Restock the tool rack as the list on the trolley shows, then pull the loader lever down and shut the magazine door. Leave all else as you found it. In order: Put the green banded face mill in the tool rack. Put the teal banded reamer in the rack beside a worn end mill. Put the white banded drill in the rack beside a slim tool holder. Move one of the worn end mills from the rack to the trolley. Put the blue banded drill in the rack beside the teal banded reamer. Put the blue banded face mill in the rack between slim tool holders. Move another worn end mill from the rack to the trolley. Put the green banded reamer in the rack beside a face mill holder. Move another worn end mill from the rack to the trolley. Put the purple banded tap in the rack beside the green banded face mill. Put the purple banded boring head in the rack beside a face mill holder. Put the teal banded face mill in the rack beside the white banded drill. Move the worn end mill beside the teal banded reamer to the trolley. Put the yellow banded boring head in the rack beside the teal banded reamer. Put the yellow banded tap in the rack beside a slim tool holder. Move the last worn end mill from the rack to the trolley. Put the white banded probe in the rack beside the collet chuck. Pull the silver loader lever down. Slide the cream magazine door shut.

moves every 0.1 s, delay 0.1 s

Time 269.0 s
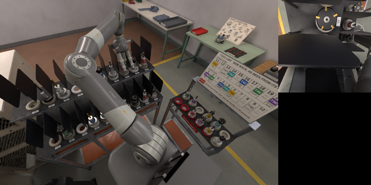C552 R468631428500600500549500413014t500481676i530625657m500518678r470624657e445571333 E460552

Rt500519491i500493506m500467484r500494505
Rt500525487i500493506m500461478r500491508
Rt500524488i500492506m500463479r500491507
Rt500524488i500492506m500462479r500492506
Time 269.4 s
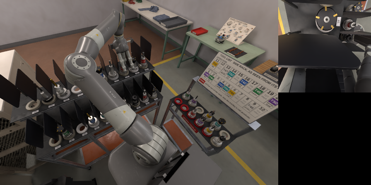C552 R468632428500600500549500413009t500483675i530618662m500515677r470618663e445571332 E460552

Ri500492506r500492506
Ri500492505r500492505
Ri500492505r500493504
Ri500493504r500497502
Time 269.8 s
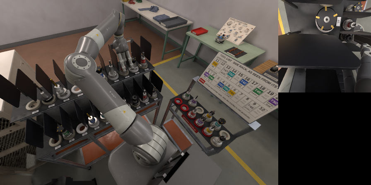C552 R468632428500600500549500413009t500483675i530608670m500515677r470608670e445571333 E460552

Ri500492504r500495503
hold
Ri500494503r500497502
Ri500494503r500498501
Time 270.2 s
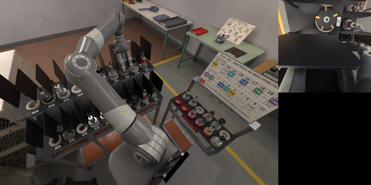C552 R468632428500600500549500413009t500483675i530600674m500515677r470603673e445571333 E460552

hold
hold
R500497500
R500494500r500499500
R500488500
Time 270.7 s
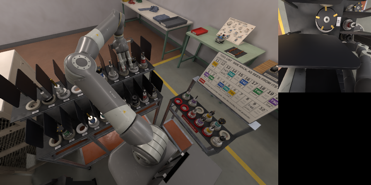C552 R468632428500600500549500413009t500483675i530595676m500515678r470601674e445571332 E460552

R501479499r500498501
R501468499r500497501
R501456499e513485499
R501454499e515484500
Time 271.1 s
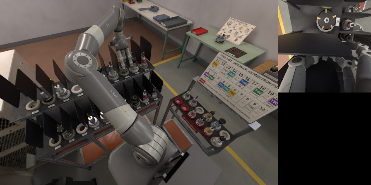C552 R468625428500600500549500413009t500482675i530595676m500515678r470599675e448568332 E460552

R501459499r500497501e516484501
R501469498500500500500e513487500
R501478498e510490498
R501488498e506494499
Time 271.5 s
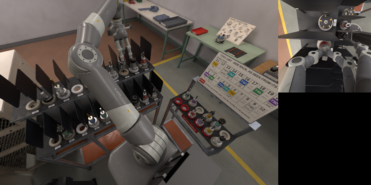C552 R468609428500600500549500413009t500482675i530595676m500515678r470595676e453562332 E460552

Re503497499
R500496499
hold
R501495498
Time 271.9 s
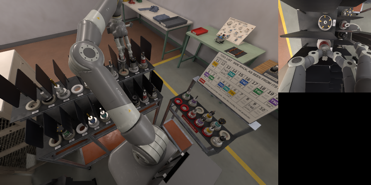C552 R469607427500600500549500413009t500482675i530595676m500515678r470595676e454561332 E460552

R503491494
R506488489
R511490479
R518493469
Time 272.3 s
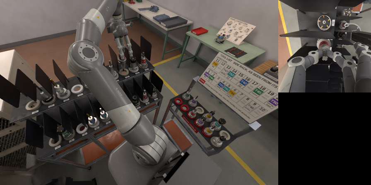C552 R470605425500600500549500413009t500482675i530595676m500515678r470595676e454559330 E460552

R526495460
R535495456500501500500
R546496459499505500500
R554496466499509499500e499497491
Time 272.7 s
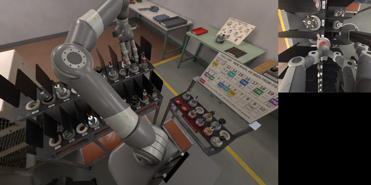C552 R481605410499600501549501413009t500482675i530595676m500515678r470595676e449555318 E460552

R560496477499512499500
R563496486499514499500
R565495490500514499500
R566495491500514499500
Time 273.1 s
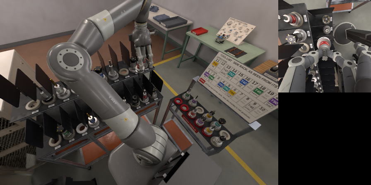C552 R506604399499600500533500406009t500482675i530595676m500515678r470595676e452553318 E460552

R566496490500515499500
R565496491500515499500e526500530
R565499492500514499500e528502531
R564504492500514499500
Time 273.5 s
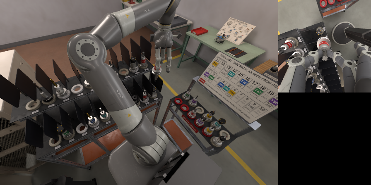C552 R534605395499600500512500401009t500482675i530595676m500515678r470595676e462552329 E460552

R562511491500515499500
R561517491500516499500
R556527492500517499500
R552535494501517499500
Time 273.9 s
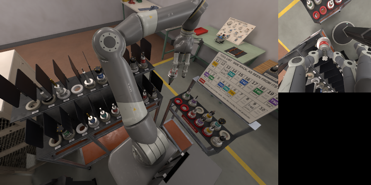C552 R561611391499600499490499400009t500482675i530595676m500515678r470595676e476554342 E460552

R546541494501516498500e524525531
R540546494500515498500
R536550496500514499500
R534552497501514499500
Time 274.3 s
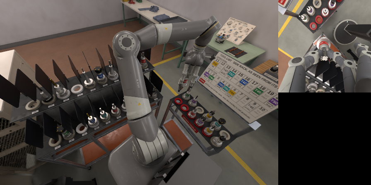C552 R581630388499600499467499406009t500482675i530595676m500515678r470595676e488564355 E460552

R533553499501514499500
R531553500500514499500e525534523
R531553503500514499500
R531554505501514499500
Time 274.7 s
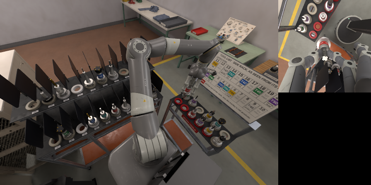C552 R595654387499600499448499415009t500482675i530595676m500515678r470595676e500576366 E460552

R531553508501515499500
R529552510501515499500
R525549511501514499500
R521544510501512499500e522535508
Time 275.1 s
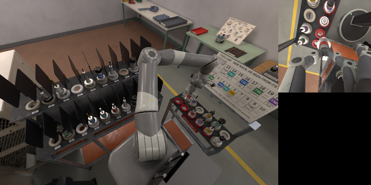C552 R608679391499600499431499428009t500482675i530595676m500515678r470595676e514591372 E460552

R514539507501507499500e515531506
R507536504501503499500e510525504
R502534502e505522503
R500534500e503519502
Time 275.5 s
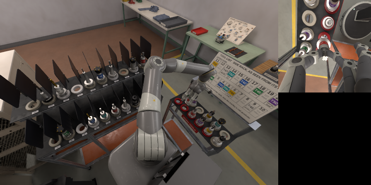C552 R615699394499600499423499436009t500482675i530595676m500515678r470595676e522605375 E460552

R499532500
R499528500
R500521500
R500515499
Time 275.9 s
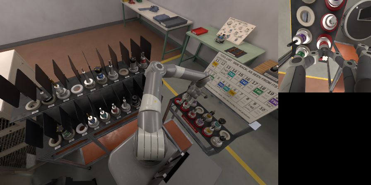C552 R615714394499600500423499437009t500482675i530595676m500515678r470595676e524613375 E460552

R500509500
R499510500t500518492m500470485
Rt500506498m500489496
Rt500499500m500501500
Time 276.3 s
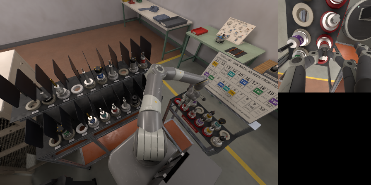C552 R615722394500600500423500437009t500483675i530595676m500515678r470595676e525617376 E460552

Rt500498500m500502500
Rt500497500m500503500
Rt500496500m500504500
Rt500492500i500514492m500508500r500514493
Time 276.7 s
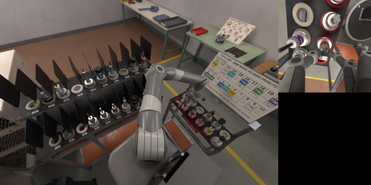C552 R615721395500600500423500437015t500480676i530595676m500518678r470595676e525617376 E460552

Rt500494500i500519489m500506500r500520489
Rt500497500i500520488r500522486
R500496500t500499500i500517488r500516489
R500488500i500512491r500511491
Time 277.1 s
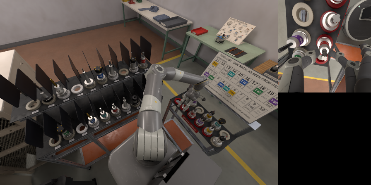C552 R615721394500600500423500437027t500473676i530612667m500524678r470612667e525617376 E460552

R500476500i500508493r500507494
R501463502
R503457506500502500500i500502498r500505496
R505465512500507500500
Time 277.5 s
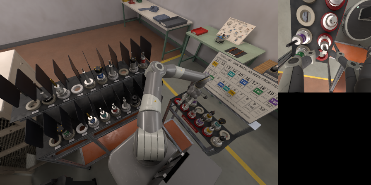C552 R615711395500600501423500437028t500473676i530623658m500524678r470620661e524611376 E460552

R507477518499515500500
R509487522499524500500e513499498
R510493526500530500500e516504498
R511498530501533500500
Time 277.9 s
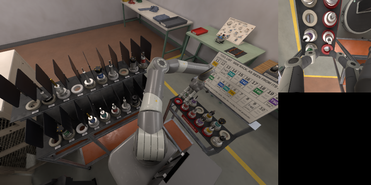C552 R618700402500600500410500456028t500473676i530625657m500524678r470623658e527605374 E460552

R511501532501533500500t500501500m500499500
R512503532500532500500
R512503532500531500500
R511502529501529500500
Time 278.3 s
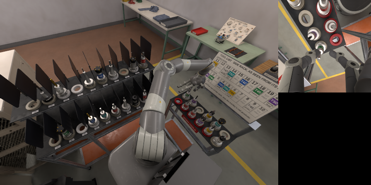C552 R623700416500600499400500504027t500474676i530625657m500524678r470623658e537609372 E460552

R509502525501524500500t500501500
R507501518501517500500
R504502511501511500500
R501501505501505500500
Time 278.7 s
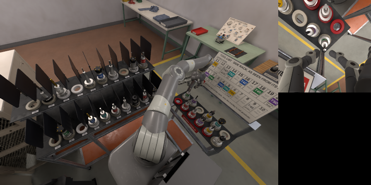C552 R627701427500600499408500539026t500475676i530625657m500524678r470623658e550614368 E460552

hold
R500499501
hold
hold
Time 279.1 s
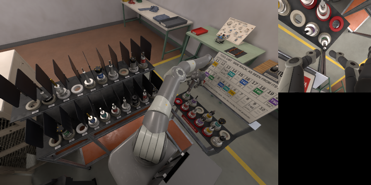C552 R628701428500600500410500543025t500475676i530625657m500524678r470623658e552615368 E460552

R500509500
R500520500
R500534499
R500542500
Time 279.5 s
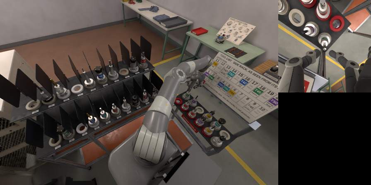C552 R628705428500600500410500543025t500475676i530625657m500524678r470623658e553618368 E460552

R500537500
R500525500
R500511500
R500503500
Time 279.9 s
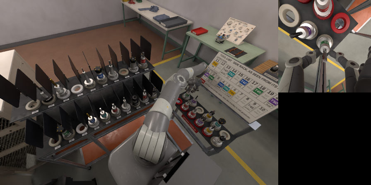C552 R628721428500600499410500543025t500475676i530625657m500524678r470623658e555628365 E460552

hold
Rt500504500m500495500r500501499
Rm500494500
Rt500505500m500494500
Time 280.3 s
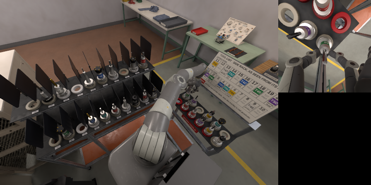C552 R628721428500600500410500543022t500476676i530625657m500522678r470623659e556628365 E460552

Rt500504500m500494499r500502498
Rt500504500m500494499
Rt500504500m500495500
Rt500504500m500501500
